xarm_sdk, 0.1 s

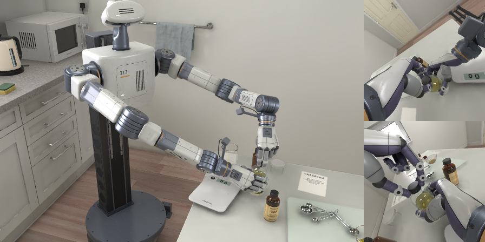R 717 185 70, 14 89 -43, 99 -16 1, 46, tips 16 15 124, 21 74 125, 4 78 125, -12 80 121, -27 74 109. L 715 176 140, 0 0 -100, -69 72 0, 21, tips 20 -29 124, 23 -65 125, 6 -64 125, -10 -43 56, -22 -42 51. Base. Camera 1339 -783 844, -67 60 -44, 66 75 2
right.set_servo_cartesian([716.6, 185.4, 69.8, 179.2, -64.6, 81.7])
right.set_gripper_position(411)
right.move_thumb(15.9, 14.6, 124.2)
right.move_index(20.9, 74.2, 125.1)
right.move_middle(4.4, 77.9, 125.0)
right.move_ring(-12.2, 79.5, 121.5)
right.move_little(-27.2, 73.9, 109.4)
left.set_servo_cartesian([714.7, 176.3, 140.2, -179.8, 0.1, -136.1])
left.set_gripper_position(187)
left.move_thumb(20.2, -28.7, 123.8)
left.move_index(23.2, -65.4, 125.1)
left.move_middle(5.5, -64.1, 124.8)
left.move_ring(-9.9, -43.0, 55.7)
left.move_little(-21.8, -41.9, 50.7)
base.move(0.0, 0.0, 0.0)

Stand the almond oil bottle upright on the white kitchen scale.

right.set_servo_cartesian([716.4, 185.1, 69.8, 179.4, -64.8, 81.9])
right.set_gripper_position(283)
right.move_thumb(16.1, 60.6, 108.3)
right.move_index(20.7, 50.5, 119.2)
right.move_middle(4.9, 64.9, 122.1)
right.move_ring(-11.6, 72.2, 120.5)
right.move_little(-26.6, 72.6, 109.3)
left.set_servo_cartesian([715.3, 175.5, 139.2, -179.8, 0.1, -144.6])
left.set_gripper_position(52)
left.move_thumb(11.1, -54.7, 113.8)
left.move_index(21.6, -50.8, 120.0)
left.move_middle(6.0, -52.7, 120.1)
left.move_ring(-10.0, -43.6, 55.4)
left.move_little(-21.5, -42.0, 50.5)
base.move(0.0, -0.1, 0.0)
